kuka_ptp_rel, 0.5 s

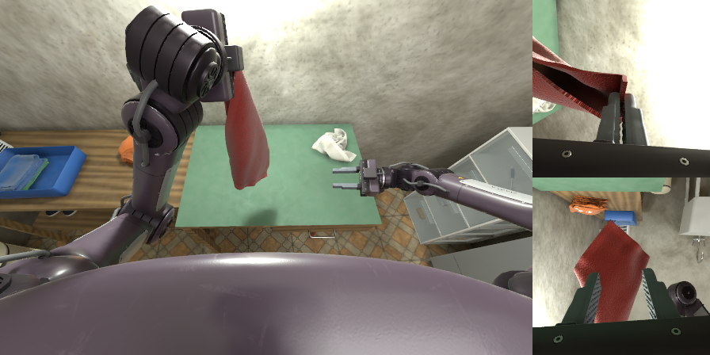R joints 51 69 -94 82 -8 60 32, 450 -239 273, 14 96 -25, -98 11 -14, 42. L joints 36 9 -30 135 0 -107 -55, 504 68 636, 86 -9 -50, 50 5 86, 3. Torso joints 920. Base. Head 0 60. Camera 121 -5 854, 50 0 -87, 0 -100 0

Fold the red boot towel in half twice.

R: PTP_REL {A1 0.01, A2 0.08, A3 0.00, A4 0.20, A5 -0.01, A6 -0.14, A7 -0.02}
L: PTP_REL {A1 -0.10, A2 0.01, A3 0.12, A4 0.15, A5 0.03, A6 -0.03, A7 -0.11}
L: GRIP(0.4)
SET_base({forward -5.6, left -42.0, turn_left -0.06})
